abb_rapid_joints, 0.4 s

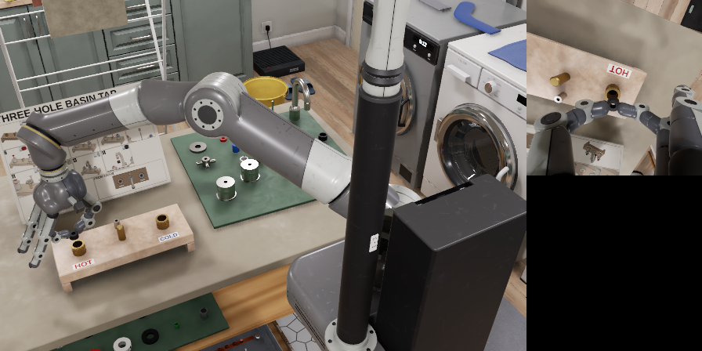R joints -41 55 13 58 -34 80 -74, 546 526 121, 0 0 -100, -23 97 0, 12, tips 0 -20 159, 30 106 171, 0 15 160, -30 108 171. Torso joints 814. Base. Camera -552 558 1054, 71 -35 -61, -45 -89 -2
MoveAbsJ [-41.0,55.0,12.6,58.1,-33.8,80.3,-73.8], vmax, fine, tool0;
g_MoveTo 12.2;
Set_thumb [0.0,-20.3,158.8];
Set_index [30.3,106.3,171.4];
Set_middle [0.0,15.2,160.1];
Set_ring [-30.3,107.7,170.5];
Set_torso [813.6];
Set_base [0.0,0.0,0.0];

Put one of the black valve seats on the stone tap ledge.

MoveAbsJ [-41.3,55.2,12.4,57.9,-34.1,80.5,-73.7], vmax, fine, tool0;
g_MoveTo 0.0;
Set_thumb [0.0,-8.4,152.2];
Set_index [30.3,108.4,170.4];
Set_middle [0.0,-2.5,150.2];
Set_ring [-30.3,108.3,170.3];
Set_base [0.1,0.0,0.0];
